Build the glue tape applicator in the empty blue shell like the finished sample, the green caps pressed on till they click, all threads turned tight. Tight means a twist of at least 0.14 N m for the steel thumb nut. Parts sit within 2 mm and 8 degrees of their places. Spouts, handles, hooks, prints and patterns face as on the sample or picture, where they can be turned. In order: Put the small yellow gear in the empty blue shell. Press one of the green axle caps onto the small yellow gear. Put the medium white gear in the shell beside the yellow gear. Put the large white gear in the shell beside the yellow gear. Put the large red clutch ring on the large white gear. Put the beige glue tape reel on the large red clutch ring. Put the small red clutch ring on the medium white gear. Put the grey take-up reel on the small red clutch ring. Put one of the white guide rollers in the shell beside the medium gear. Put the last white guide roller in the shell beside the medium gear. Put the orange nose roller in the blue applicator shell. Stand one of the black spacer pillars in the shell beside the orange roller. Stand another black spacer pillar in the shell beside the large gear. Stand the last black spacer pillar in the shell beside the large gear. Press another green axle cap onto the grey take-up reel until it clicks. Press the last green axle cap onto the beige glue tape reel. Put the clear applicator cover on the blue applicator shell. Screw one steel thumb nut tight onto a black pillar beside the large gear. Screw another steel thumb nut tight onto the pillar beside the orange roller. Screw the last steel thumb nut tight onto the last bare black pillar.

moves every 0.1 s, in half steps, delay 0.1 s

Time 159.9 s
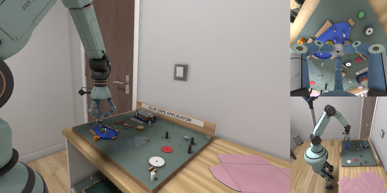C513 R449568424500600500552500585026t500477632i517510633m482510632e438438372

R499528498t500506497i494495496m506495497
R500512500500500500500
hold
hold
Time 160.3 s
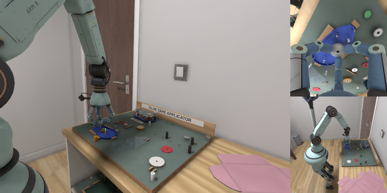C513 R449573423499600500555500584026t500477632i517510633m482510633e438440374

hold
R501504502
R501510502
R500512500
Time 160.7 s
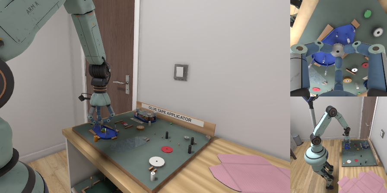C513 R449574424499600500555500584026t500477633i517510633m482510633e438440374

R500510500
R500510500
R500510500
R500510500
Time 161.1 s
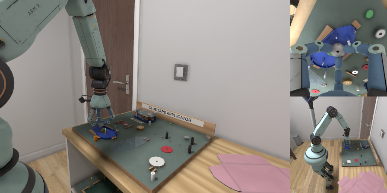C513 R449576424500600500555500584026t500477632i517510633m482510633e439441376

R500510500
R500500500
hold
hold
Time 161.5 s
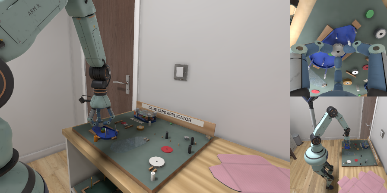C513 R449576424499600500555500584026t500477632i518509633m482509633e439441376

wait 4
R500500500
hold
R500504500t500506497i494494496
R499508498
R499512498
R500500500
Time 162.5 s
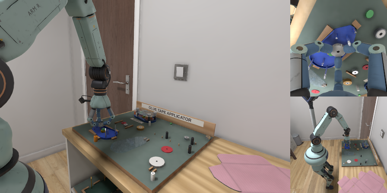C513 R449576424500600500555500584026t500478632i518509632m482509633e439441376

hold
hold
hold
hold
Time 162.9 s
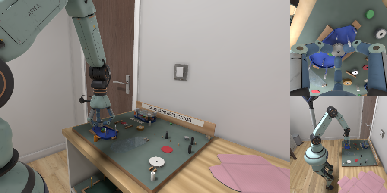C513 R449576424500600500555500584026t500478632i519508633m482509633e439441376

Rt500505497i492496496m507497495
hold
R502498499
R502496499
R502500499
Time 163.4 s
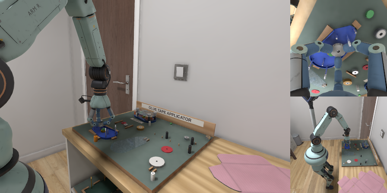C513 R449575423500600500555500584026t500478632i519508633m482509633e439441375

R502506499
R500510500
R500512500i491497495m507497496
R500500500
